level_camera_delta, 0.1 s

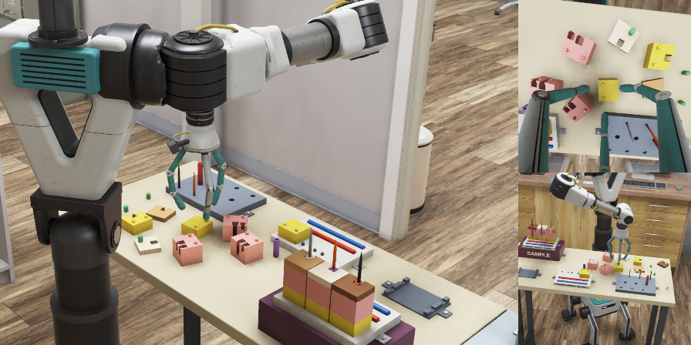R -106 834 1591, 1 100 0, -34 1 94, 69, tips 0 -41 199, 35 20 200, -35 20 199. Base. Camera 902, 1 42 91, 100 -3 0

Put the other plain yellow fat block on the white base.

R491517501500498500501t500500500i500500500m500500500 B500500500
